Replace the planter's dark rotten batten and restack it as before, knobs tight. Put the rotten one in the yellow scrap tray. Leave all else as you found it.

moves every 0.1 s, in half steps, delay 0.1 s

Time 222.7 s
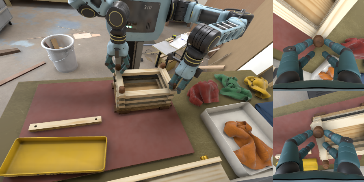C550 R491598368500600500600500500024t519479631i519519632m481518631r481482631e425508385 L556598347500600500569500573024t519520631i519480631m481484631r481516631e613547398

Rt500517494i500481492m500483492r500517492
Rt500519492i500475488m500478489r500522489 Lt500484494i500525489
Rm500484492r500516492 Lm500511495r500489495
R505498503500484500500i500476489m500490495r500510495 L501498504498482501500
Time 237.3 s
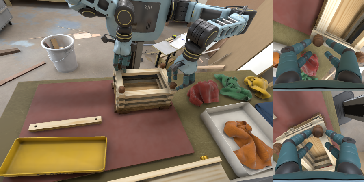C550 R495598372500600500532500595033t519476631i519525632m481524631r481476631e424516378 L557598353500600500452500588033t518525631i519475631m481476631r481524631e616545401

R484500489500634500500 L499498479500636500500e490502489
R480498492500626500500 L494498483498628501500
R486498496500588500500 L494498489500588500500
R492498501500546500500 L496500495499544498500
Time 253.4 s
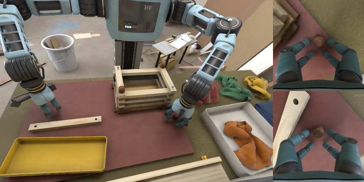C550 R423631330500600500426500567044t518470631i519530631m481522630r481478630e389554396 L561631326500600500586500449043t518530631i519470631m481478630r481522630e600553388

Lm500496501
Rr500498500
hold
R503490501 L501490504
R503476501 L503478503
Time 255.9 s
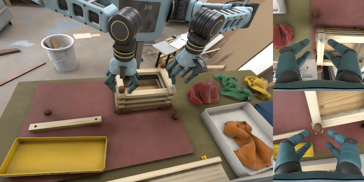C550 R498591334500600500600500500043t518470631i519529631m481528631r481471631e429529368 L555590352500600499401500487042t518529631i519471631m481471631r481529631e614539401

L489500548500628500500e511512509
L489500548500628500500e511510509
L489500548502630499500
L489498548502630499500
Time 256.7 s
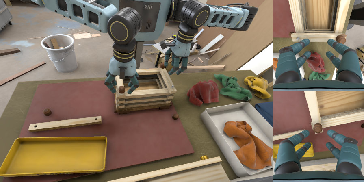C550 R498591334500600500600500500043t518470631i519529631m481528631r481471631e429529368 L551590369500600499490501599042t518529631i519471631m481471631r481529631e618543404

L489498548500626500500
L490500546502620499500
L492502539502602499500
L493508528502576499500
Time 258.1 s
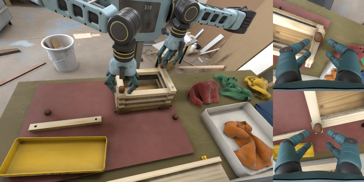C550 R497591334500600500600500497039t518473631i519528631m481527631r481473631e429529368 L548592380500600499588500547039t518528631i519472631m481473631r481527631e620546406

R494506502500528500500t500504500i500492499m500492499r500507499 L496526501t500494499i500509498m500509498r500492499
R496514501500520500500t500501500i500500501m500500501r500501500 L499532503t500499500i500499500m500499500r500500501
R496524501t500508498i500491498m500491498r500510498 L499532503i500499500r500501500
R499532503t500499500i500502501m500502501r500498501 L501522502m500497501
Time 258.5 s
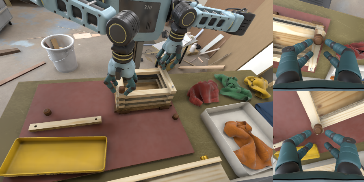C550 R497593334500600500598500483032t518476631i519524631m481523631r481477631e428529368 L548596380500600500592500539029t518523631i519478630m481478630r481522631e620548405

R499532503t500499500
R499522504t500497501 L499502503
L499500503
R501502502m500501500r500499500
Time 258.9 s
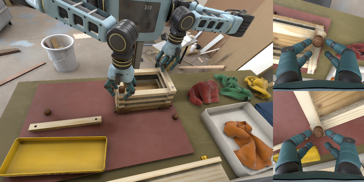C550 R497598334500600500598500482033t518475631i519524631m481524631r481476631e428531367 L548599380500600500592500539032t518524631i519476631m481475631r481525631e620549405

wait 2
Rt500506500i500494500m500494500r500507500 Lt500494500i500505500m500506500r500494500
R499498503t500511500m500489500r500511500 Lt500498500i500502500m500503500r500497500
Rt500505500m500495500r500506500 Lt500493498i500510497m500511497r500489497
Rt500499500i500494500m500494500r500506500 Lt500495500i500504500m500505500r500495500
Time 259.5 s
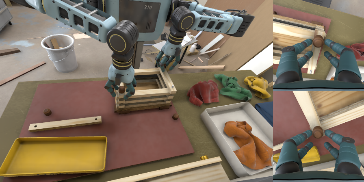C550 R497598334500600500598500482026t518479631i519521631m481521631r481480631e428531367 L548599380500600500592500539027t518521631i519478631m481478631r481522631e620549405

Rt500503499i500498499m500498499r500502499 Lt500496500m500504500
Rt500510497i500489496m500489496r500511496 Lt500502501i500498501m500502501r500498501
Rt500517494i500481492m500482492r500518492 Lt500498500i500503500m500502500r500498500
Rt500520492i500476489m500478489r500522489 Lt500492497i500513496m500511496r500489496
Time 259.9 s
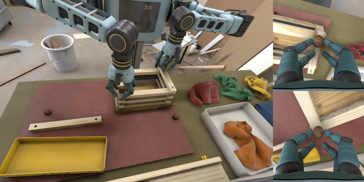C550 R497598334500600500598500482023t518480632i519519631m481515630r481486631e428531367 L548598380500600500592500539023t518519631i519479631m481484631r481517631e620549405

Rt500518493m500484492r500516492 Lt500485494i500522491m500519491r500481491
Rt500518493i500476489 Lt500484493i500523490m500520490r500480490
R503498501500494500500 L501498504500494500500t500483494i500524490m500515493r500485493
R505498503500468500500 L504498505500468500500m500512494r500488494
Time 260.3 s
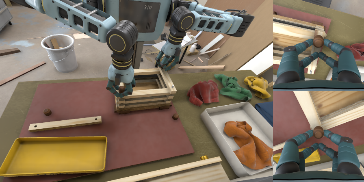C550 R496599334500600500598500482020t518482631i519518631m481506627r481495627e428532367 L548599380500600500592500539020t518518630i519481631m481494627r481506627e620549405

R511498502500436500500 L509498508500436500500
R516498505500402500500 L513498513500402500500
R520498508500378500500 L514498516500378500500e515492518
R521498512500364500500 L513498521501364502500e513490521
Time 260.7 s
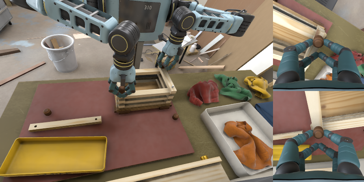C550 R498599334500600500599500514020t518482631i519518631m481506627r481495627e429533366 L549599381500600500574500567020t518517631i519481631m481495627r481506627e621549407

R519498519500358500500 L508498525500360500500e510488516
R516498522500358500500 L505498526500358500500e506488513
R510498524500358500500 L498498526500358500500e503486508
R505498526500360500500 L492498526500358500500
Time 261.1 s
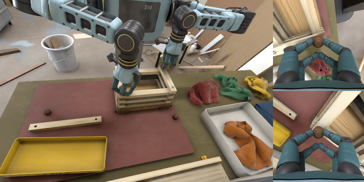C550 R501599336500600500555500584020t518482631i519518631m481506627r481495627e431536365 L551599385500600500500500600020t518517631i519481631m481495627r481506627e623547410

R501498527500360500500 L489498523500358500500
R494498527500358500500e488508502 L484498520500358500500
R489496525500358500500 L480498517501358502500
R484496522500358500500 L477498514499358503500e487482487
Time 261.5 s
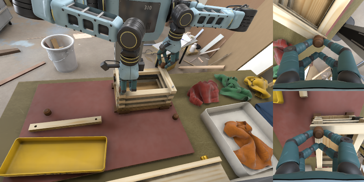C550 R502599340500600500472500596020t518482631i519518631m481506627r481495627e429538365 L549599388500600500424500564020t518517631i519481631m481495627r481506627e622545409

R481498519500360500500 L475498508500358500500e483478482
R478498516500360500500 L476498504500358500500e479476482
R474498511500360500500 L476498498500358500500
R474496505500358500500 L477498493500358500500
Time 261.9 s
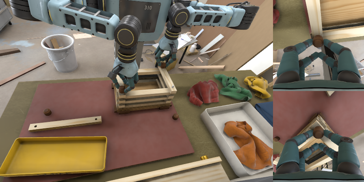C550 R499598343500600500408500540020t518482631i519518631m481506627r481495627e426540365 L545599389500600500401500483020t518517631i519481631m481495627r481506627e620542406

R473498501500358500500 L480498490500358500500
R475498494500360500500 L483498487500358500500e485482488
R476498491500360500500 L486498484500358500500e484480491
R480496486500360500500 L492498482500358500500e488480496
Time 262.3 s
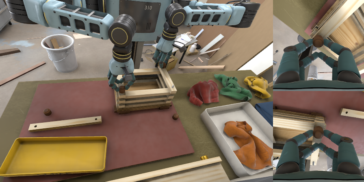C550 R495598343500600500410500456020t519482631i519518631m481506627r481495627e422543366 L542599387500600500449500414020t518517631i519481631m481495627r481506627e616539403

R483498482500358500500 L495498480500358500500e494480500
R489498479500358500500 L502498480500360500500
R493498479499360498500e507506496 L506498481498358501500
R499498479499360498500e509504495 L511498484500358500500
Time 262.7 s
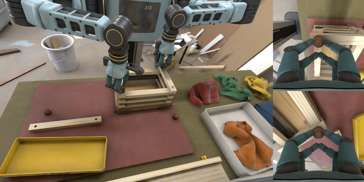C550 R493598340500600501476501403020t519482631i519518631m481506627r481495627e421545367 L542598383500600500533500405019t518517631i519482631m481495627r481506627e615535403

R506498479499358498500e515504493 L514498487500358500500
R511498482498358501500e516504492 L518498492500358500500
R514498485498366501500 L520498497500366500500
R510496492500406500500 L515498499500406500500
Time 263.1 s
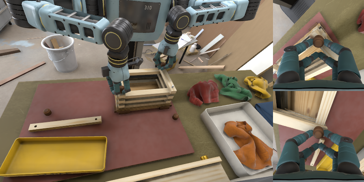C550 R494598336500600500558500419020t519482631i519518631m481506627r481495627e423546366 L544598380500600500593500464019t518517631i519482631m481495627r481506627e616533406

L507498502500452500500
R503498501
R501498502
hold
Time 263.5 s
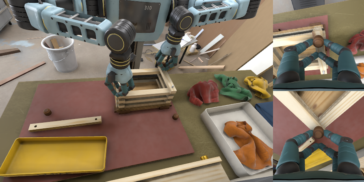C550 R495598335500600501586500449020t519482631i519518631m481506627r481495627e425546365 L546598380500600500600500505019t518517631i519482631m481495627r481506627e617532407

Rt500513495i500481492m500491495r500509495 Lt500488496i500518493m500509496r500491496
Rt500505499i500493498m500497499r500503499 Lt500496499i500506498m500503499r500497499
Rt500499500i500501500m500501500r500499500 Lt500501500i500499500m500499500r500501500
Rt500497500i500503500m500503500r500497500 L499498503500502500500t500503500i500497500m500497500r500503500
R499498503500508500500t500495500i500505500m500505500r500495500 L499498503500508500500t500505500i500495500m500495500r500505500
R496498506500534500500t500493500i500507500m500512502r500487502 L494500502500532500500t500507500i500493500m500488502r500512502
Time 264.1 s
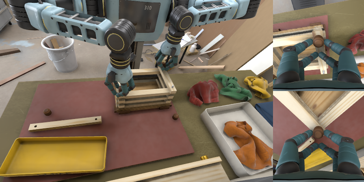C550 R495598335500600500586500448025t519479631i519520631m481508627r481492627e425546365 L546598380500600500600500504025t518520631i519479631m481492627r481508627e617532407

R491498510498564501500t500495500i500504500m500513503r500486503 L489500504500564500500t500505500i500496500m500486503r500513503
R486500513498598501500t500499500m500512503r500488503 L483500506500598500500t500502500i500499500m500488503r500512503
R485500518500622500500m500508502r500492502 L480500509500622500500m500492502r500508502e490508482
R489500523500634500500 L482498515500634500500m500495501r500505501
